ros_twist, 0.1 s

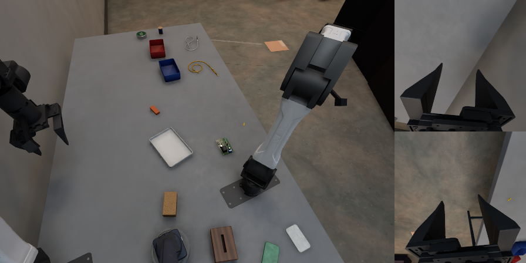R 192 -608 105, 1 2 -100, -3 100 2, 75. L 386 218 131, 0 -5 -100, -1 100 -5, 75. Camera -93 -32 637, 54 -26 -80, -43 -90 0

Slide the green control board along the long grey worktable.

right_twist: {linear: {x: 0.043, y: 0.212, z: -0.006}, angular: {x: 0.04, y: 0.15, z: -0.05}}
right_gripper: {position: 0.075}
left_twist: {linear: {x: 0.000, y: 0.000, z: 0.000}, angular: {x: 0.00, y: 0.00, z: 0.00}}
left_gripper: {position: 0.075}
